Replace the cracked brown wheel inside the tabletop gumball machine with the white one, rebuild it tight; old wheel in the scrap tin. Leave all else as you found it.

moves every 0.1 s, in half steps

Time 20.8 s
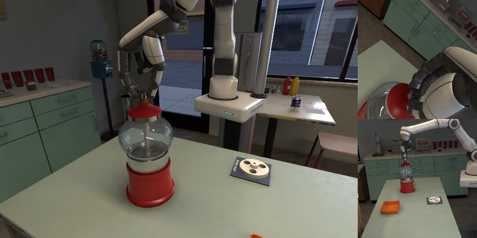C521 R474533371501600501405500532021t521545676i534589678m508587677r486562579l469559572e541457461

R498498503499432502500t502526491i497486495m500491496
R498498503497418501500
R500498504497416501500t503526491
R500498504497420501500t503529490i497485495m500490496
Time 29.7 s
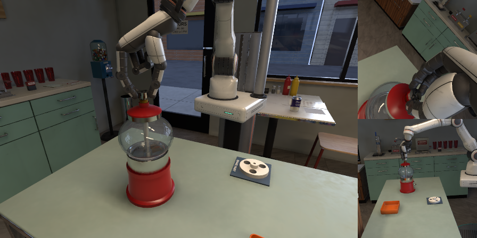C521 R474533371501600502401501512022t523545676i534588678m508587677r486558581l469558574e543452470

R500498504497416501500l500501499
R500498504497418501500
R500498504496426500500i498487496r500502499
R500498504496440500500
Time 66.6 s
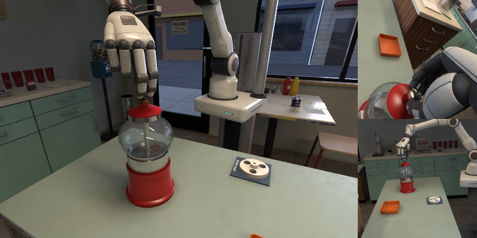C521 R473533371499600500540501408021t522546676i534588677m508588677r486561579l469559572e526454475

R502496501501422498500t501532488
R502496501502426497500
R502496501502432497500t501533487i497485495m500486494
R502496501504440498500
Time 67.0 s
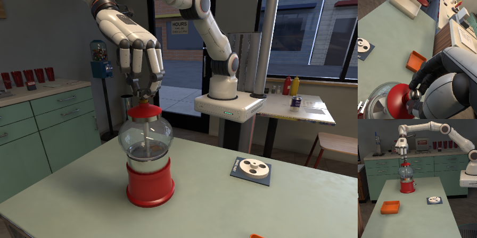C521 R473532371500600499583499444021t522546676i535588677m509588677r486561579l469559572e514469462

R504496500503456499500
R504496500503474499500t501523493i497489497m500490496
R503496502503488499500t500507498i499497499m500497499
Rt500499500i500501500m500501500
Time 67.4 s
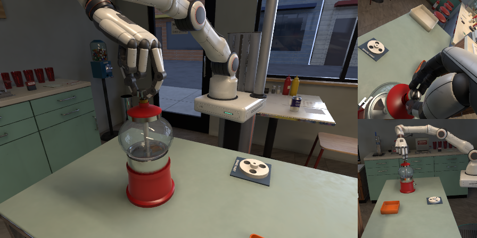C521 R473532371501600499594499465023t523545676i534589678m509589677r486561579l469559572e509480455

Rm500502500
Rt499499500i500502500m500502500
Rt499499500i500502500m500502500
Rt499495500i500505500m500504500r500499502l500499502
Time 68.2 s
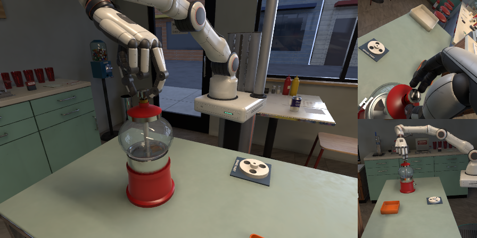C521 R473532371501600500593500464038t521537676i534595677m509595677r486559588l469556579e509480455

Rm500501501r500500503l501500502
hold
Rr500500503l500500502
Rr500500503l500500502
R502498504500502500500l500500503
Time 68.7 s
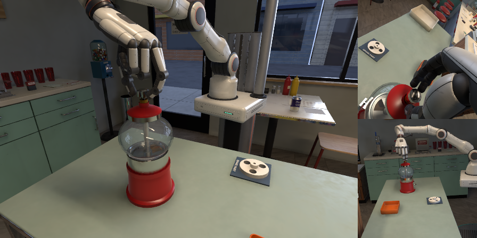C521 R473532371501600500593500464039t521536676i533596677m509596678r486558592l469556582e509480455

R502498504500512500500r500499502
R501498503500524500500l501500502
R501496503500542500500
R500498504499556502500
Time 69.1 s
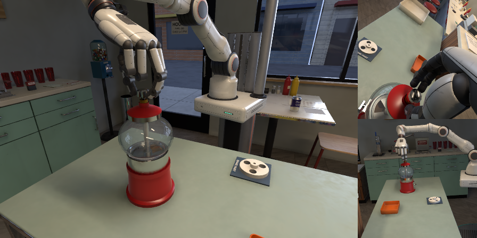C521 R473532371501600502585500448039t521536676i533596678m509596678r486557594l470556584e512473459

R501496505497568501500
R502496504497576501500
R501496503496578502500
R501496503496576502500
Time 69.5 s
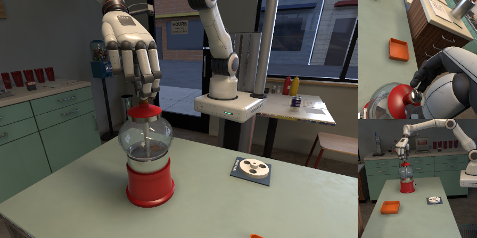C521 R474533371502600502546501411039t521536676i533596678m509596678r486557594l470556585e523457473

R502494504498574503500
R503496502498568503500
R503496502498562503500
R501496503498554503500
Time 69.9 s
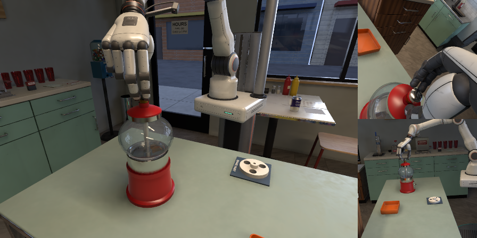C521 R474533372502600502495502400039t521536676i533596678m509596678r486557594l470556585e535449482

R502496501498550503500
R502496501500550504500
R503496502500548504500
R503496502499548502500
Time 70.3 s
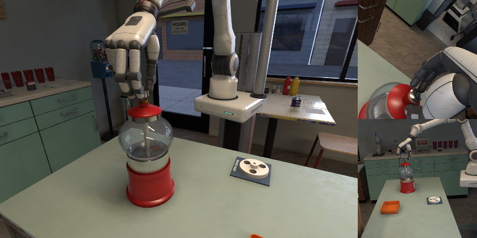C521 R474533372501600501458501409039t521536676i533596678m509596678r486557594l470556585e541446486

R501498503499546502500
R502496501501546503500
R502498501501548503500
R502496501501552503500
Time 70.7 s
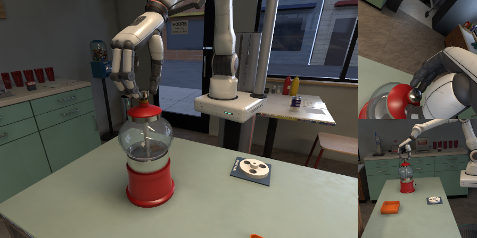C521 R474533372501600500429501430039t521536676i533596678m509596678r486557594l470556585e544445486

R502498501502558501500
R500496500502562501500
R500498500503564502500
R500498500503574502500
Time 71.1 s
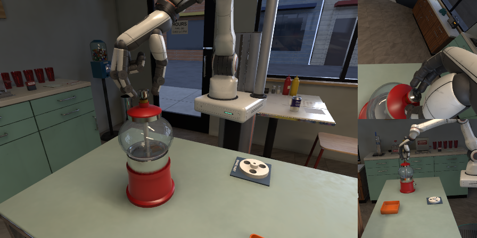C521 R474532371501600500405501469039t521536676i533596678m509596678r486557594l470556585e545447480

R500498500502584501500
R500498500502586501500
R502498501502582501500
R502500501504576500500
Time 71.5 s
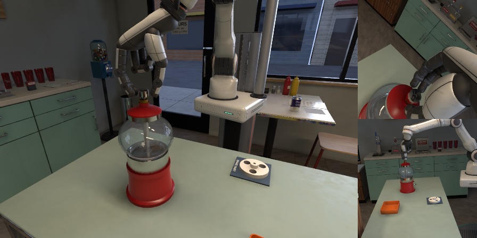C521 R474532371500600499405500530039t521536676i533596678m509596678r486557594l470556585e542455464

R501500503503574499500
R501502503503568499500
R501500503503558499500
R502502501501544498500
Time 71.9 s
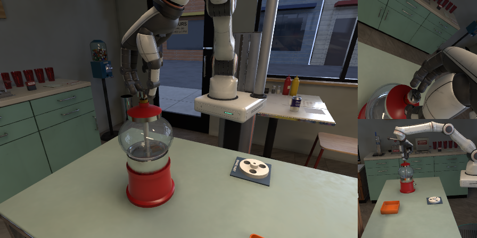C521 R474532371499600500432499573039t521536676i533596678m509596678r486557594l470556585e536469448

R501502503501528498500t500503501i500498501m500496500
R500500504501512498500t500509501i500492501m500495500
Rt500505500i500496500m500494500
Rt500506500i500494500m500494500
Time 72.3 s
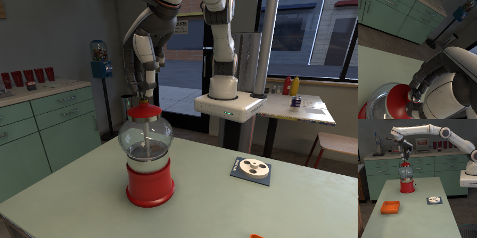C521 R474532371500600500442500581028t521542677i534591679m509591678r486557594l470556585e534475444

Rt500506498i500496499m500497499r500500499l500500499
Rt502518494i499491497m500494496r500500496l500500497
R501498503500498500500t502525492i498488496m499490495l501500496
R501498503500490500500t502523492m499491496r500500496l501501496
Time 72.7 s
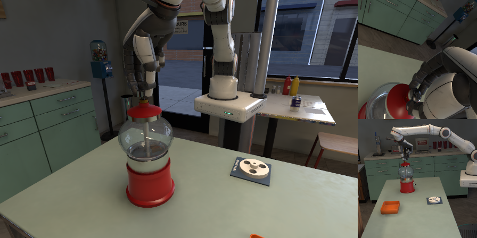C521 R474532371500600501441499580022t521546676i534589678m509588677r486557590l470556581e534475444

R500496504500476500500t503526491i498486496m499489496r500500496l501501496
R499494506500458500500t503528490i498485495m500488495r500500496
R499496506500442500500t503531488i497483494m500487494r500501496l500501497
R500496504497430501500t503534487i497483494m500486494r500501496l500501497
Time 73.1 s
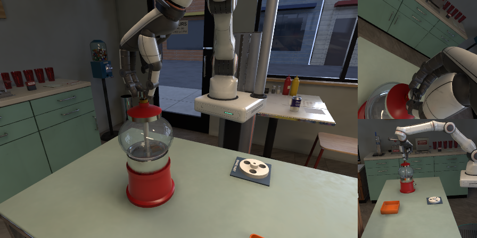C521 R474533371501600502416499555021t522546676i534589678m508588677r486558585l470558577e538465452

R500494504497424501500t502533487r499501496l500501497
R500494504497420501500m500487494r499501496l500501497
R498494503497416501500t502531488i497484495m500488495l500501497
R498494503497416501500t502529489i497485495r500502498l500501498
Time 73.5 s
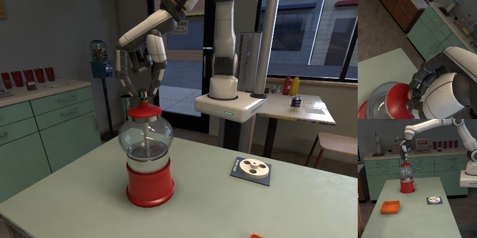C521 R474533371501600502400501496021t522546676i534589678m509588677r486558581l469559573e543452470

R500494504497416501500t501528490i497486495m499489495
R500496504496418500500t501527491m499490496r500502499
R501496503496428500500t501526491
R501496503496440500500
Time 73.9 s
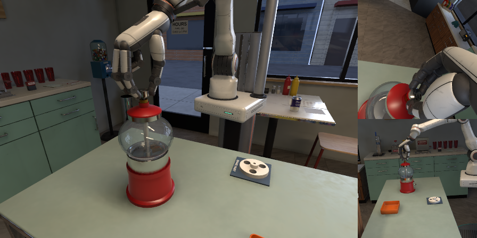C521 R474533372501600502418502443021t522546676i534589677m508588677r486560580l469559572e545446483

R501496503496448500500t501527490
R501494503496452500500t502529489i498485495m500488495
R501496503498450499500
R499496502498452499500t502530489i497484495
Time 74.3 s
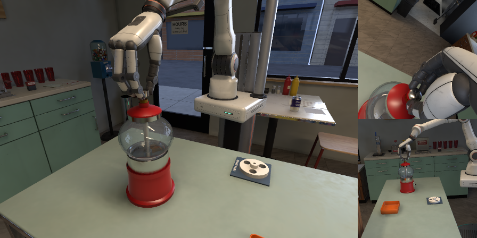C521 R474533372500600502445502416021t522546676i534589677m508588677r486560580l469559572e543445486

R499496502498452499500
R501496503498452499500
R501496503498452499500t502529489
R499494502498448499500
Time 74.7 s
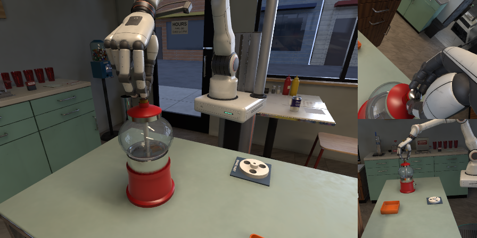C521 R474533372500600501479501402021t522546676i533589678m508588677r486560580l469559572e539446485

R500494500499444497500
R502494501499444497500t501528490i498485495
R502494501499438497500
R502494501501428498500m501489496
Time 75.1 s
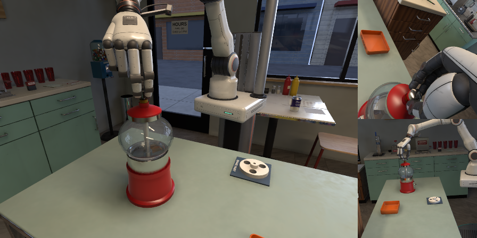C521 R473532372500600501525501403021t521546676i534588678m508588677r486560580l469559572e531451479

R502494501501422498500
R502494501499422497500t501527491m500490496
R502494501501422498500t501526491i497487496
R502496501503426499500t501525491
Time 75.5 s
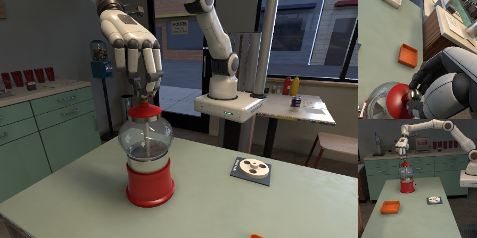C521 R473532371499600499575500434022t521546676i534589678m508588677r486560580l469559572e518463467

R503496502504434498500t501524492m500491496
R503496502504448498500i498487496
R502500501504464498500t501526491i498486495m500490496
R503500502504480498500m500489496
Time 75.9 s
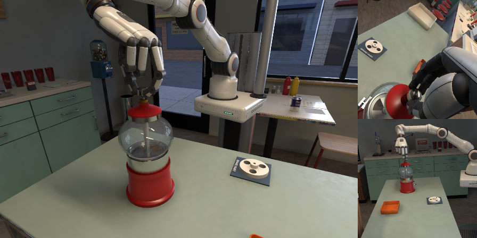C521 R473531371500600499593499464021t521546676i534588678m509588677r486560580l469559572e510478456

hold
R504500505504498500500m500489495
hold
Rt502526491
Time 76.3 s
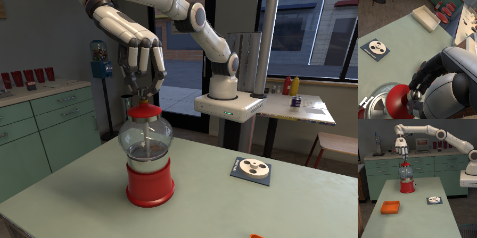C521 R473532371500600500594500466021t520546676i534588677m509589677r486560580l469559572e509481454

Rt503527490i497486495
R502496504
R502494504t503529490i497485495m500488495
Rt503530489m500487495
